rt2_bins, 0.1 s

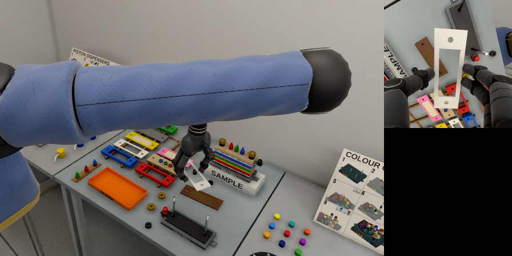R 624 -335 174, -1 1 -100, -88 47 2, 51, tips 0 -37 176, 15 37 178, -15 37 178. Base. Camera -131 -750 948, 72 41 -56, 54 -84 7

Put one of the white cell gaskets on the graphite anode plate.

0 111 117 127 128 128 156 194 128 128 128 128 128 128 128 128 128 128 128 128
